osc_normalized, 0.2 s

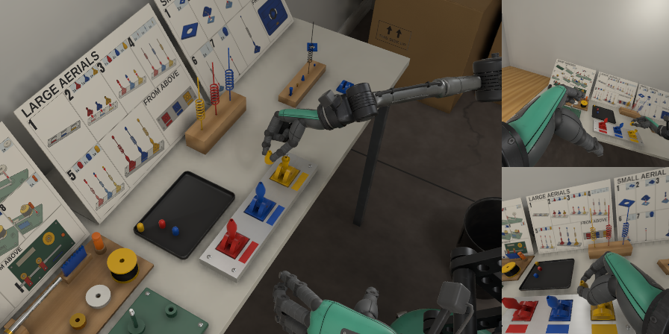R 563 -209 110, 43 57 -70, 81 -59 1, 2, tips 15 34 124, 16 57 125, 6 45 63, -10 43 56, -22 42 51. L 408 246 371, 21 -80 -57, -98 -14 -17, 96, tips 15 12 123, 21 -106 124, 4 -106 125, -13 -107 122, -28 -104 102. Base. Camera 423 661 1081, 13 -64 -76, -98 -20 0

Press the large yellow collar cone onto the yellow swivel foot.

[-0.125, -0.095, 0.039, -0.001, -0.004, -0.055, 1.00, 0.000, 0.000, 0.000, 0.000, 0.000, 0.000, 0.000, 0.000, 0.000, 0.000, 0.000, 0.000, 0.000, 0.000, 0.000, 0.000, 0.000, 0.000, 0.000, 0.000, 0.000, -1.00, 0.000, 0.000, 0.000, 0.000, 0.000, 0.000, 0.000, 0.000, 0.000, 0.000, 0.000, 0.000, 0.000, 0.000, 0.000, 0.000, 0.000, 0.000]
